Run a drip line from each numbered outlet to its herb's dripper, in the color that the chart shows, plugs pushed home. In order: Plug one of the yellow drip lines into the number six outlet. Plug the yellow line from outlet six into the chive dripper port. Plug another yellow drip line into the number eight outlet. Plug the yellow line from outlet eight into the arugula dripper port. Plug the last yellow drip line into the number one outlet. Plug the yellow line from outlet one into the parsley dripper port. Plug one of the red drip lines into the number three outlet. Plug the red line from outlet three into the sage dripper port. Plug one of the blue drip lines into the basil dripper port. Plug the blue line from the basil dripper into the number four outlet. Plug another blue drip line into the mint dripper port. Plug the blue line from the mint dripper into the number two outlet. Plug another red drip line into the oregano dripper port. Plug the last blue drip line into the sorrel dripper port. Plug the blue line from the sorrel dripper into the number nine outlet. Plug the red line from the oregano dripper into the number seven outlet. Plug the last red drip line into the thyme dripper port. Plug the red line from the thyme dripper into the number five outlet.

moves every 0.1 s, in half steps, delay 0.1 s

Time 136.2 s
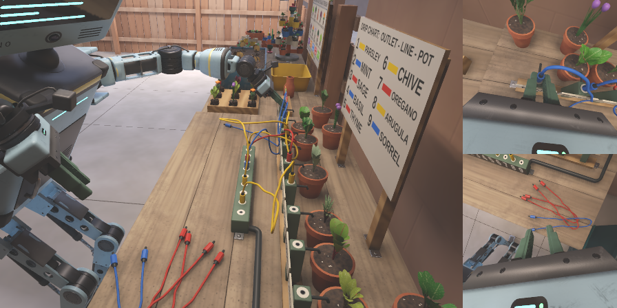C529 R438575354541589521545500411027e365565302 L555608548573568492489500401013e440568562

L503514501
L500504500
L500498500
L498496501501500502500
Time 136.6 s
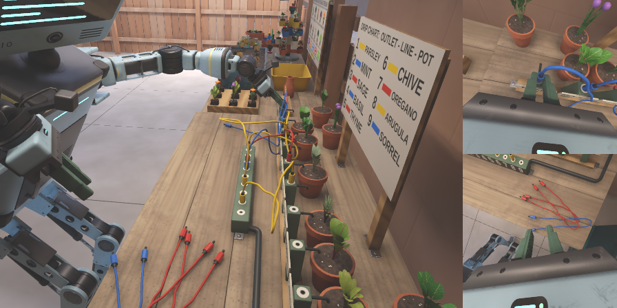C529 R439575354541589521545500411027e365565302 L555608548572569492489500401013e440568562

hold
hold
L498496501500500500511
hold
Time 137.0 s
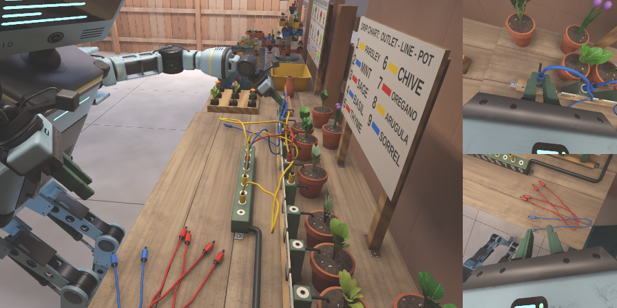C529 R439575354541589521545500411027e365565302 L555608548571570492489500401013e440568562

hold
hold
hold
L494492500e496490506
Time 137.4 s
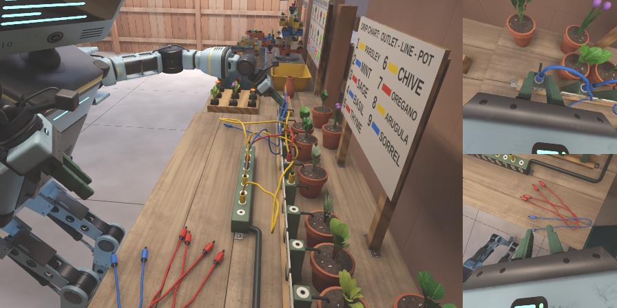C529 R439575354541589521545500411027e365565302 L554608548571570492489500401024e439567562

L484484502e487484516
L470470505
L455456504
L440442506501500502500
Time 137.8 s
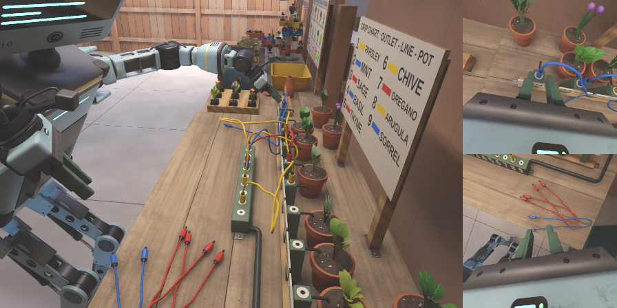C529 R439575354541589521545500411027e365565302 L550603549571570492489500401024e436565565

L432436507504502505500
L432446500509502512500
L436466495514504520500
L446492487521504533500e503470490
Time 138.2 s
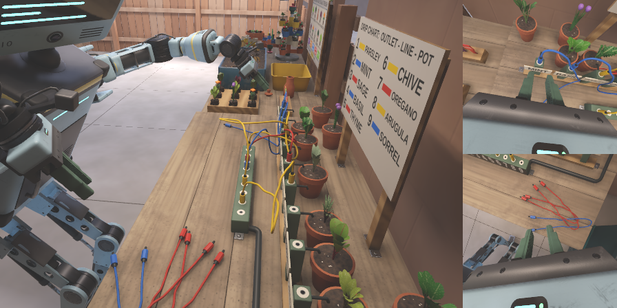C529 R439575354541589521545500411027e365565302 L537591549568573494489503401024e426560574

L452512482525506542500e525466471
L457524478527508548500
L457530476528508551500
L458532475526510552500
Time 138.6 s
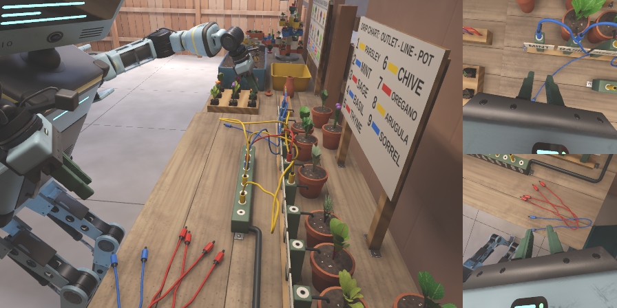C529 R439575354541589521545500411027e365565302 L524593545541591508480517404024e430554570

L458532475524510553500
L457532476523510555500
L458530475521510554503e551494425
L458530473519510555500
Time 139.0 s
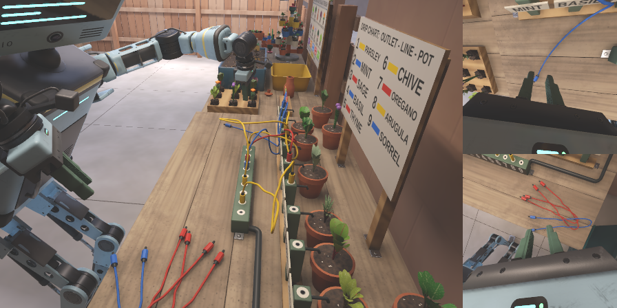C529 R439575354541589520545500411027e365565302 L515600540503597523464522409024e441552557

L458528475516508554500
L457530476513508555500
L459530477511508556500e536524414
Re499498503 L467524481509506546500e528508416
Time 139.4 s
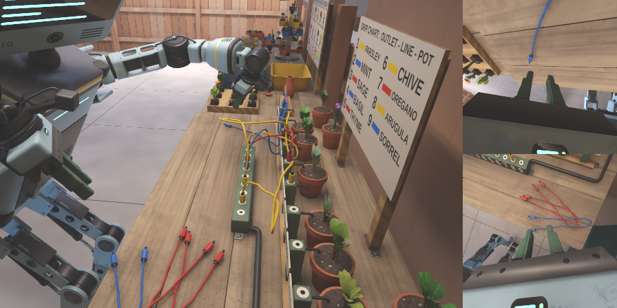C529 R439575354541589520545500411027e365565302 L507606535470590533451515414027e450555540

L475514484507506534500e518500429
Re498498501 L479510489504504526500e514498435
Re501500502 L484510491503502520500e510502447
Re499502498 L490508495502502512500e504504466
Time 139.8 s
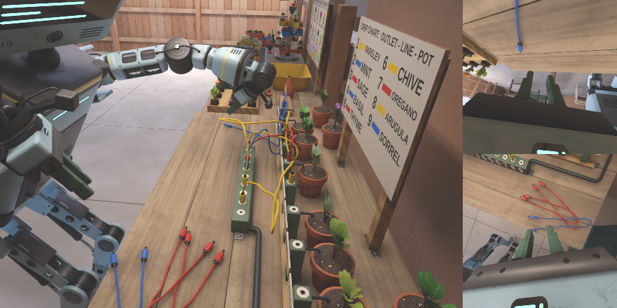C529 R439575354541589521545500411027e365565302 L500610531447576539445504417027e455556524

L495504498500502506500
hold
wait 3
B500501500
B500506500
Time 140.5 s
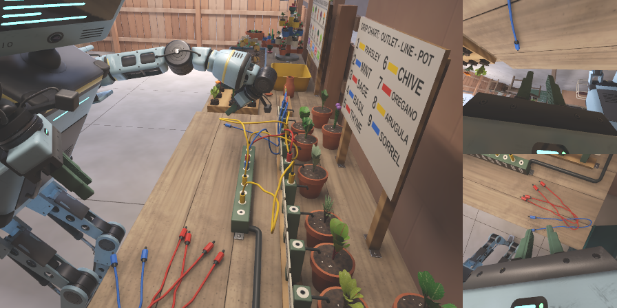C529 R439575354541589521545500411027e365565302 L499611530443572540443501418027e455556519

B500513500
B501521500
B501527499
B501530499
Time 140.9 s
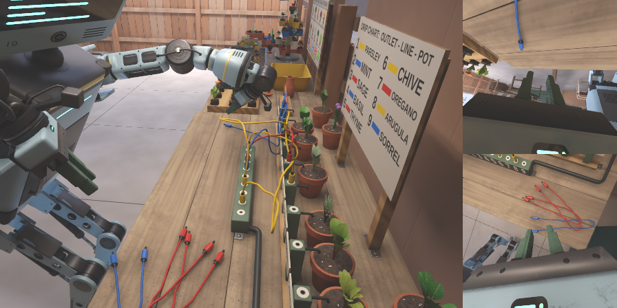C529 R440575359541589521545500411027e365565307 L500611535443572540443501418027e456556524

B500530499
B500527500
B500522500
B501514500
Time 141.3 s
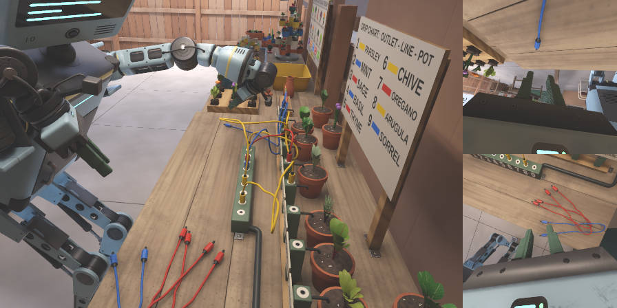C529 R441575372541589520545500411027e367565320 L502611549443572540443501418027e458556537

B501506500
hold
hold
hold
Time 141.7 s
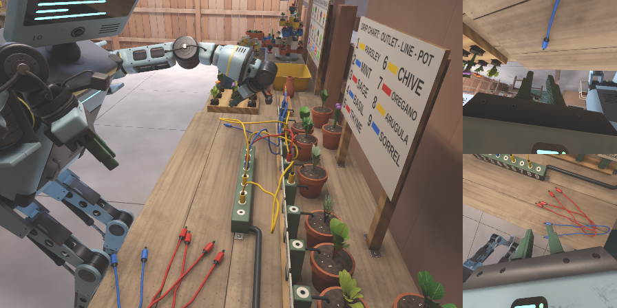C529 R442575376541589520545500411027e368565324 L502611553443572540443501418027e459556541

hold
hold
hold
L500516500
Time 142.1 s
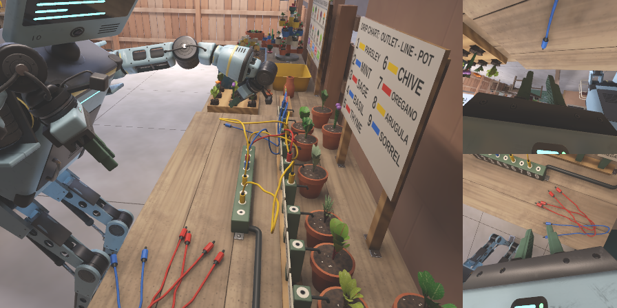C529 R442575376541589521545500411027e367565324 L502611552443572540443501418027e459556541

L503534501
L503554503501500502500e509550496
L504566500e508564493
L503560501499500503500e508560486
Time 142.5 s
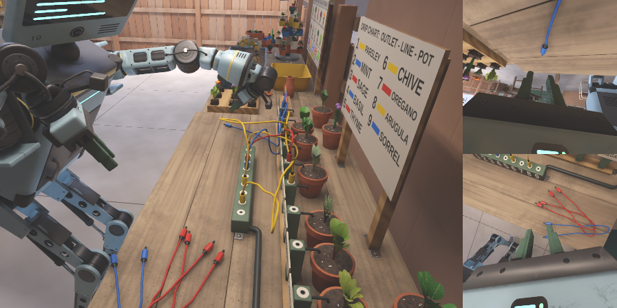C529 R442575376541589521545500411027e367565324 L503617552443572540443501418027e460562540

L501542502499500503500
L500522500
hold
hold
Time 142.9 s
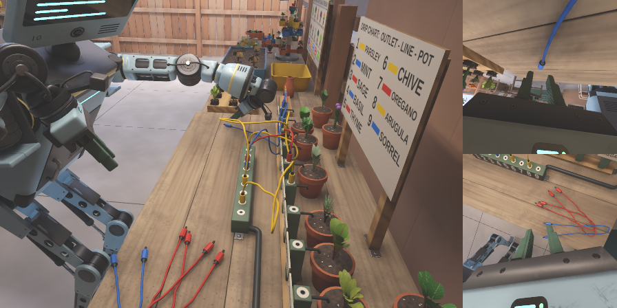C529 R442575376541589521545500411027e368565324 L503627553441571540444500417027e460572538

hold
L490514508
L480530514e495490549
L475538514
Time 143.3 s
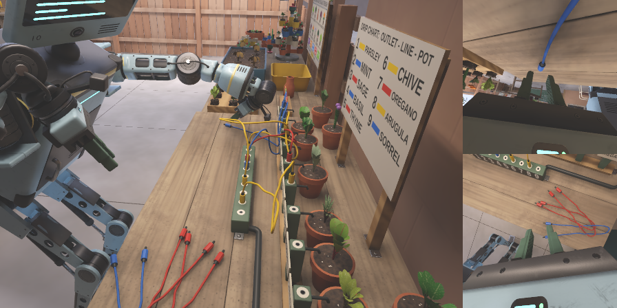C529 R442575375541589521545500411027e367565324 L501629554442571540443500418027e460571540

L478540510
L490532506
L496522501
L500510500
